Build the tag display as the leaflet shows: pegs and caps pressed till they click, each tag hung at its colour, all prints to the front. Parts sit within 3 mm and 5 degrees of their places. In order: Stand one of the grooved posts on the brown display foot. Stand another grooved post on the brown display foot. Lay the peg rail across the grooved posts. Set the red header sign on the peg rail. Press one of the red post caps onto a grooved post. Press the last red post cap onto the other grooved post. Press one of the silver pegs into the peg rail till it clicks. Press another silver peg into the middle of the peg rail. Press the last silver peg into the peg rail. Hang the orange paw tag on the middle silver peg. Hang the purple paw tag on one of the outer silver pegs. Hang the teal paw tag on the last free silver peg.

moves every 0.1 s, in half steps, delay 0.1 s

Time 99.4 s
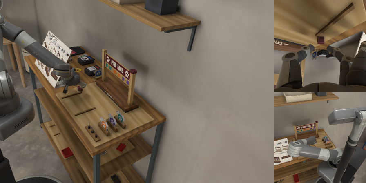C535 R418719561514577562404495527042t500467676i530625657m500532678r470624657e327610525

R499508502
hold
hold
R501504505
R503510511
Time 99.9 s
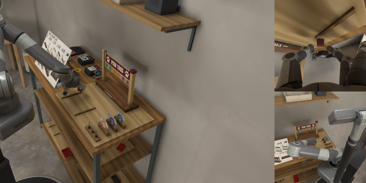C535 R418720561514576563404495527042t500467676i530625657m500532678r470624657e328612525

R504520516500498500500
R504526521
R506528525
R506528525502498501500e510528515
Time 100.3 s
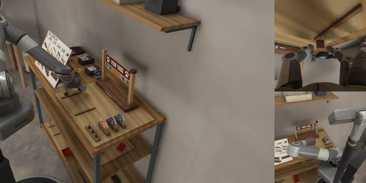C535 R419725565513576563404495526042t500467676i530625657m500532678r470624657e330616528

R504526521
R502518515
R502510508
R500506504
